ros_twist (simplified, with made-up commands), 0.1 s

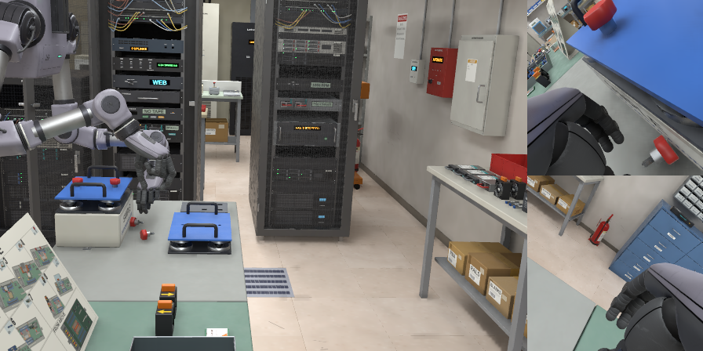R 429 -380 303, 0 0 -100, 100 0 0, 31, tips 15 24 125, 22 69 125, 5 69 125, -11 40 66, -27 37 59. L 329 167 72, 0 0 -100, 20 98 0, 34, tips 15 -22 124, 23 -71 125, 5 -71 125, -11 -40 66, -27 -37 60. Base. Camera 612 -1791 668, 6 97 -23, 100 -6 4

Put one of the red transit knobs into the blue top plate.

right_twist: {linear: {x: 0.000, y: 0.000, z: 0.000}, angular: {x: 0.00, y: 0.00, z: 0.00}}
right_gripper: {position: 0.031}
right_thumb: {thumb_x: 0.000, thumb_y: 0.000, thumb_z: 0.000}
right_index: {index_x: 0.000, index_y: 0.000, index_z: 0.000}
right_middle: {middle_x: 0.000, middle_y: 0.000, middle_z: 0.000}
right_ring: {ring_x: 0.000, ring_y: 0.000, ring_z: 0.000}
right_little: {little_x: 0.000, little_y: 0.000, little_z: 0.000}
left_twist: {linear: {x: -0.046, y: 0.000, z: -0.092}, angular: {x: 0.00, y: 0.00, z: 0.00}}
left_gripper: {position: 0.034}
left_thumb: {thumb_x: 0.000, thumb_y: 0.000, thumb_z: 0.000}
left_index: {index_x: 0.000, index_y: 0.000, index_z: 0.000}
left_middle: {middle_x: 0.000, middle_y: 0.000, middle_z: 0.000}
left_ring: {ring_x: 0.000, ring_y: 0.000, ring_z: 0.000}
left_little: {little_x: 0.000, little_y: 0.000, little_z: 0.000}
cmd_vel: {linear: {x: 0.000, y: 0.000}, angular: {z: 0.00}}
